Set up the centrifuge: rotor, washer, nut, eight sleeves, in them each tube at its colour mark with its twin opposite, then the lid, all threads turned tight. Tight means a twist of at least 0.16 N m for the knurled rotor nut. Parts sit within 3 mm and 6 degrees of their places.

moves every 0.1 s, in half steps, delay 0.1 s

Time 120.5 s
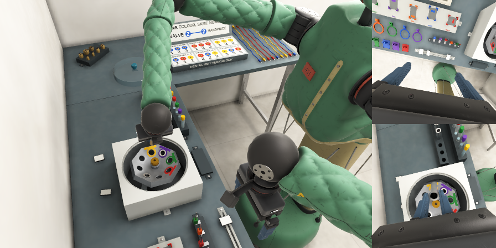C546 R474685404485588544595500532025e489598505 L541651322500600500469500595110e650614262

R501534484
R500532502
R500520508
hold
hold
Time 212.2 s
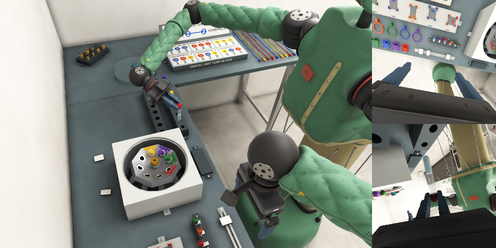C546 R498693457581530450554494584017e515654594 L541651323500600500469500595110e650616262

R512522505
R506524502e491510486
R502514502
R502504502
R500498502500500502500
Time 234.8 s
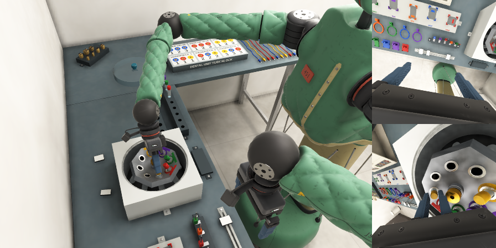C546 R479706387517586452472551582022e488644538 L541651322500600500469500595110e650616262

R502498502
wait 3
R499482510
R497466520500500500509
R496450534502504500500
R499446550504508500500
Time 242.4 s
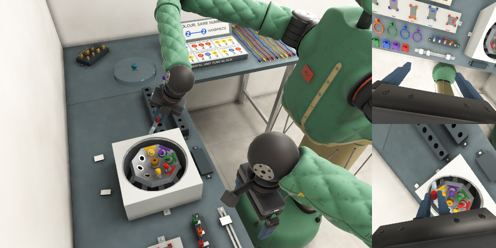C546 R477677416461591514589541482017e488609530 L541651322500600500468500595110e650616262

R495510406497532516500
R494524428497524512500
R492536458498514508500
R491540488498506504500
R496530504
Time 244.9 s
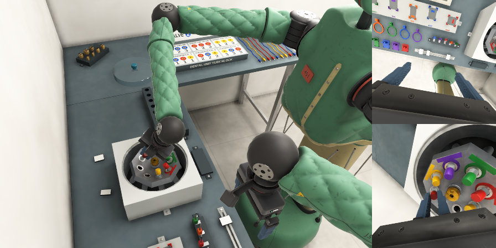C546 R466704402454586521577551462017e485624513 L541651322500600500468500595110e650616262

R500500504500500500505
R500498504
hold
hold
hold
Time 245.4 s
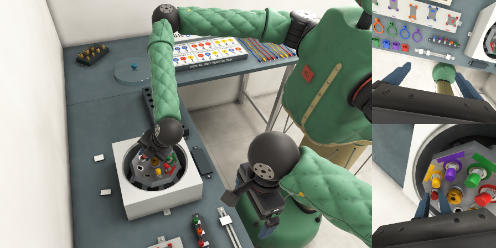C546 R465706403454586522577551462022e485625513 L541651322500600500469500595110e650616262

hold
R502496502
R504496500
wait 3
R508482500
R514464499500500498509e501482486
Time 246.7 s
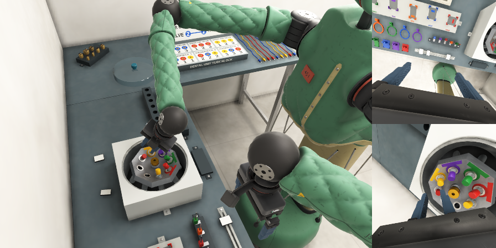C546 R469696407456587520579549464031e486619520 L541651322500600500469500595110e650616262

R510502616495492486500
R512500618495490486500e526506619
R512500614497490486500
R512500618497490486500
R512500616497490486500
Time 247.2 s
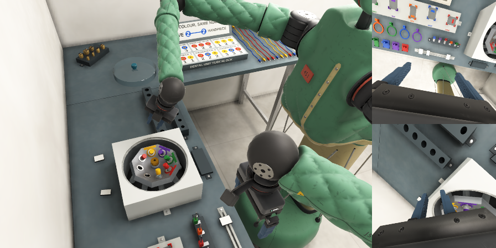C546 R472697440466593513588536470031e494620560 L541651322500600500468500595110e650617262

R512500620497490486500
R512500616497490486500e556506611
R510502618497492486500
R512500614497492486500
R512502618497490486500
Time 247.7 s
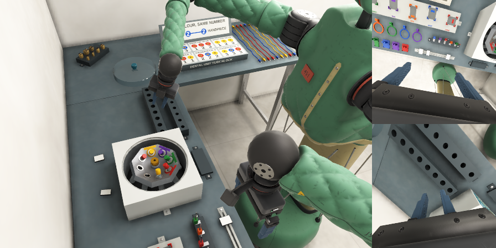C546 R474697467475597508594526477031e507622585 L541651323500600500469500595110e650616262

R512500618497490486500e577514596
R512500620497490486500e581512590
R512500616497490486500e580510580
R512502618497490486500
R512502612497492488500
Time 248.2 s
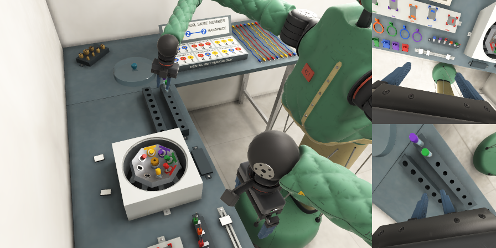C546 R477698497487599504598513485031e529626612 L541651323500600500469500595110e650616262

R511508598497492488500
R510522580497490486500
R506538546497492488500
R503546514500494494500
R502544500
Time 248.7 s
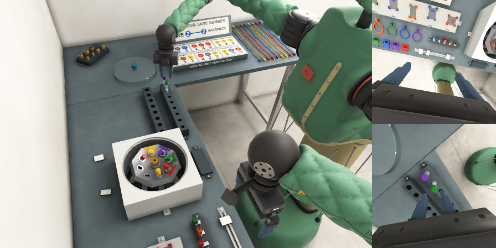C546 R479703520498600500600502493031e547631626 L541651323500600500468500595110e650616262

R502532498500500498500
R504516500
R504502500500500500500
hold
hold
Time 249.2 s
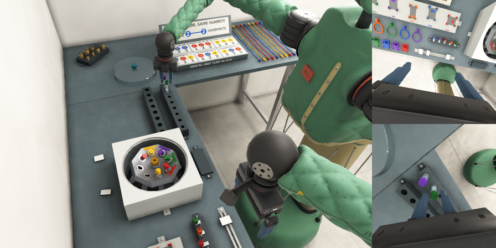C546 R479710520500600500600500494031e546632625 L541651323500600500469500595110e650616262

hold
hold
R502498498
R502498496
hold
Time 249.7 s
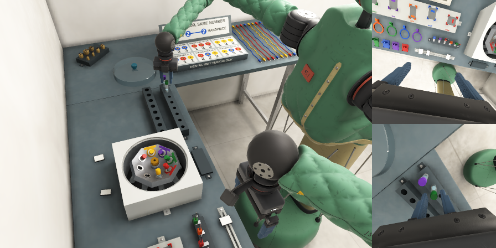C546 R479710520500600500600500494031e546632625 L541651323500600500469500595110e650616262

hold
hold
R502498500500500500483
hold
hold
hold
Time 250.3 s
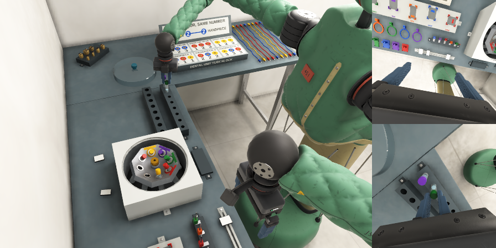C546 R479711519500600500600500494017e545632625 L541651323500600500469500595110e650616262

R502490500
R502478500e492488492
R502454500
R502428500
R502412498
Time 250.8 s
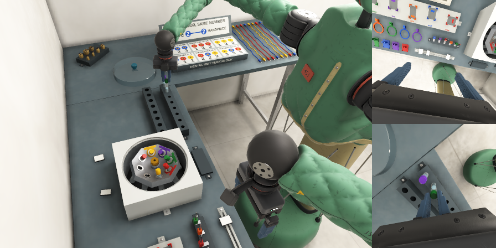C546 R479706519500600500600500494017e546630625 L541651323500600500469500595110e650616262

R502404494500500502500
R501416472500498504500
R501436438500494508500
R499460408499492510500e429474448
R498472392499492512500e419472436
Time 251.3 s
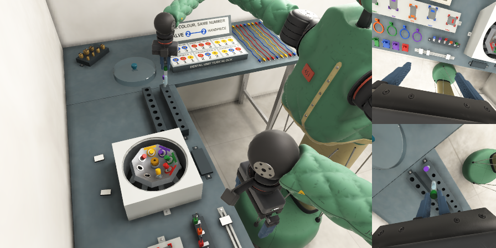C546 R479686513497600500600503496017e543627623 L541651323500600500468500595110e650616262

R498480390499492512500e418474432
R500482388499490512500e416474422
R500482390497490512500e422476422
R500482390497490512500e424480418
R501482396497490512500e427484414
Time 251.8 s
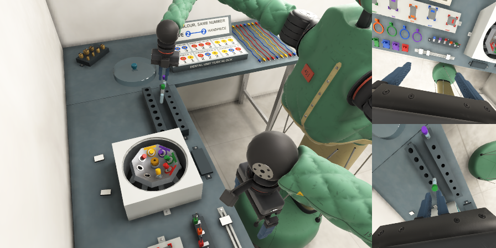C546 R478680482486599497599515505014e520618602 L541651323500600500469500595110e650616262

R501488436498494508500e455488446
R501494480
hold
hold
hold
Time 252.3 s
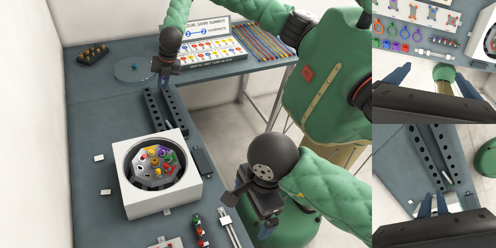C546 R478679470481598496598519508014e515616596 L541651322500600500468500595110e650616262

hold
hold
R504508498500496498503
R508522496500490496500
R514544493500482492500
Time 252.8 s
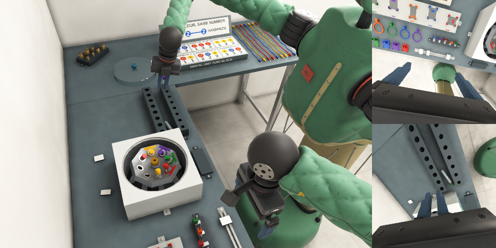C546 R478680470482598496598518510017e515617595 L541651322500600500468500595110e650616262

R517562489499476490500
R519576485497472488500
R519580483497468486500e481532479
R521582483499468484500e476530471
R521580485499468486500e476534469
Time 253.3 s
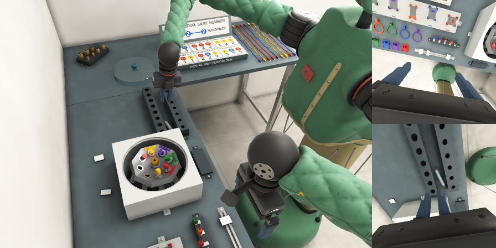C546 R482696466492599492595509530017e512624593 L541651322500600500469500595110e650616262

R519576487499472488500e479538473
R516572491497478490500e481534473
R512566493498486494500
R506554500500494498500
R504544502500498498500
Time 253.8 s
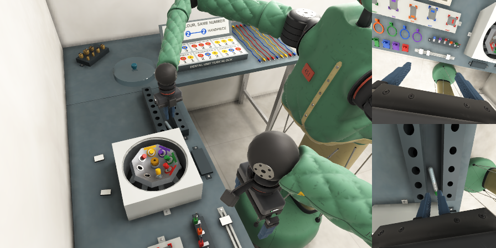C546 R486716463504600491586500550017e508631588 L541651322500600500469500595110e650615262

R500528500
R502516502
R502504502
hold
hold
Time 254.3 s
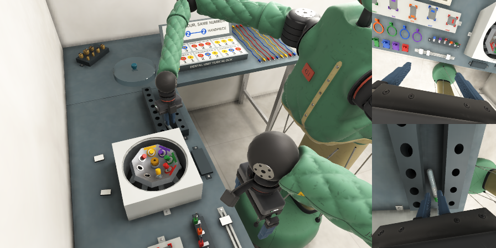C546 R486724463505599492586500551017e507635587 L541651322500600500468500595110e650615262

hold
hold
R500498504
hold
R502498504
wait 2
R502502500
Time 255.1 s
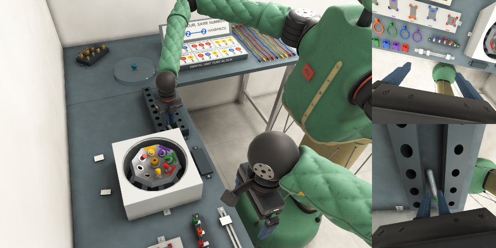C546 R486724463505599492586500551017e508635587 L541651322500600500469500595110e650615262

R504510498
R504516500
R504518500
R502518502
R502520502
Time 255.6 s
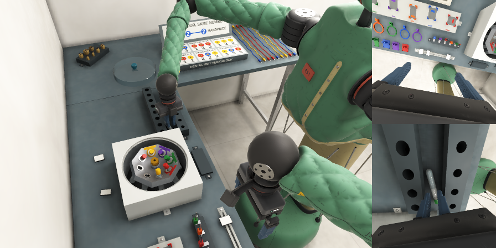C546 R487727462506599491586500551017e507637586 L541651322500600500468500595110e650615262

R502518502
R502514502
R500508502
hold
hold
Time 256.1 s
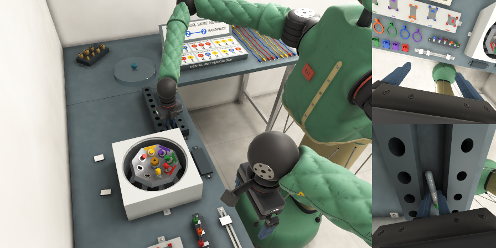C546 R487732462506599492586500551017e507639586 L541651322500600500469500595110e650615262

hold
R502500502
R502506502
R502508502
R502508502
R502508502
R502508502
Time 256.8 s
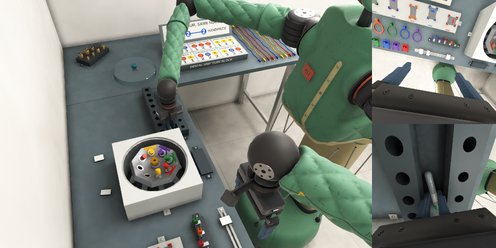C546 R487733462506599492586500551017e507640585 L541651322500600500468500595110e650615262

hold
hold
hold
R500498502500500500496
hold
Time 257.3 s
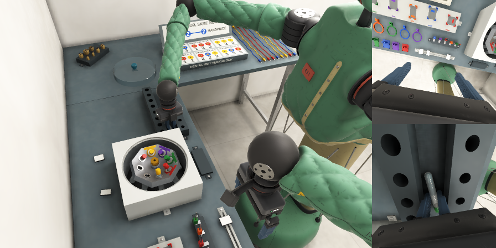C546 R487735462506599492586500551017e507640585 L541651322500600500469500595110e650615262

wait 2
R502494502
R502484502
R502472502
R502460502e498482500
R502450502e498476500
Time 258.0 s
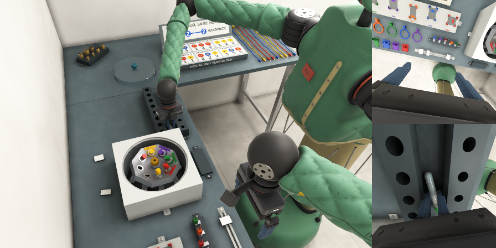C546 R487732462506599492586499551015e507639586 L541651322500600500469500595110e650615262

R502440502
R490444505500496500500
R470452510500488500500
R445468517500482500500
R423486522500474500500
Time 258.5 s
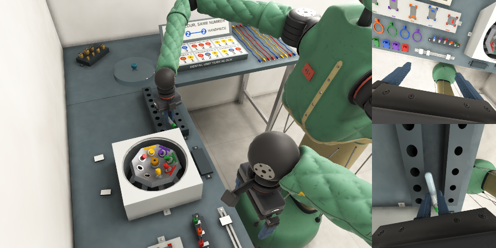C546 R484719463506599492584500554015e508633588 L541651322500600500468500595110e650615262

R409498527500470500500e489498485
R405502527500468500500e485498477
R403500527500468502500e485502477
R405500527500468502500e483504473
R411504527500470502500
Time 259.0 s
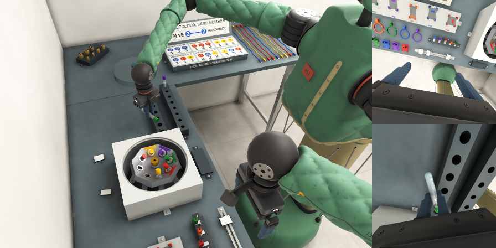C546 R461718469508599494567499574015e506632585 L541651322500600500469500595110e650615262

R419516524500472502500
R441532517500478500500
R466550510500488500500
R488556505500496502500
R498550502
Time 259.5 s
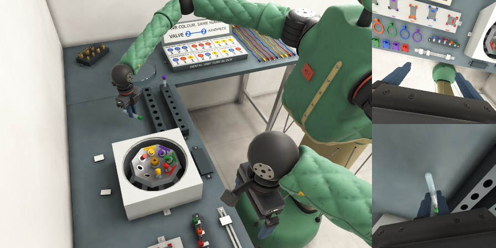C546 R443725474510599495549499587015e503636580 L541651322500600500469500595110e651615262

R502538502
R502524502e491512482
R502512500e491506482
hold
R502500502
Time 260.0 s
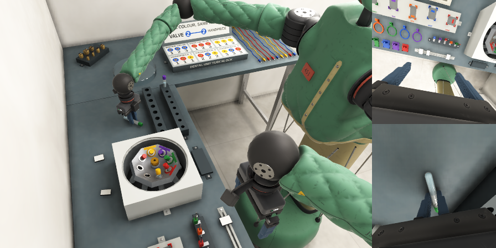C546 R442734474509600495549500587015e502639578 L541651323500600500469500595110e651615262

hold
hold
R502496502500500500514
hold
hold
hold
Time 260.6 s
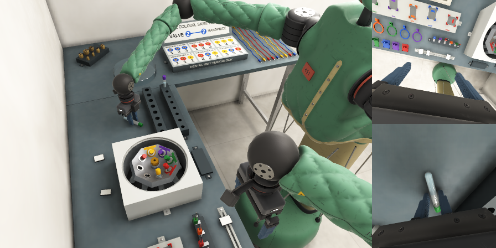C546 R442734474509600495549500587029e502639578 L541651322500600500468500595110e651615262

R504498500500500502500
R508498498502500508500
R514498495509500516500
R521496489513500523500
R525496487515500527500
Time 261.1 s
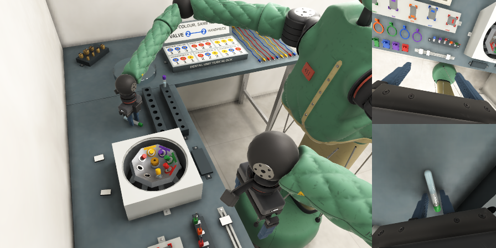C546 R443735473503600498549500587029e502638578 L541651322500600500468500595110e651615262

R527498487518500531500
R523496487515500527500
R520498491509500520500
R512496495505500512500
hold
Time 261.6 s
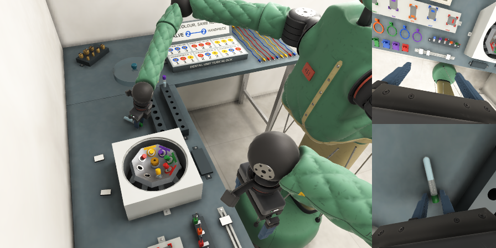C546 R449734469480597511549500587029e501636576 L541651322500600500469500595110e651615262

hold
hold
hold
R502498502500500500484
hold
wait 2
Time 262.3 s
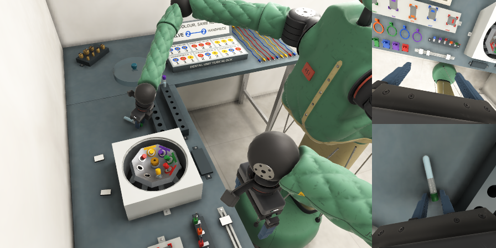C546 R450734469478597512549500587026e500636575 L541651322500600500469500595110e651615262

hold
hold
R500492502
R500480502
R504464500498500494500e498486496 Le488500501
R510454499491500486500e500484502 Le488500501
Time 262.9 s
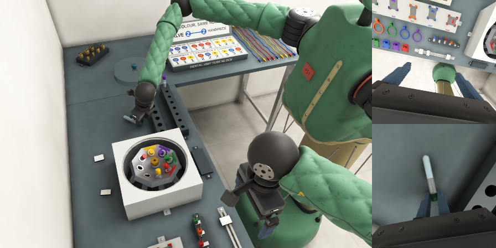C546 R450731469479597511549500587017e501634576 L541651322500600500469500595110e651615262

R514450497487500477500
R518448495482500469500
R520446495480500467500
R522446495480500465500
R526448495482500467500
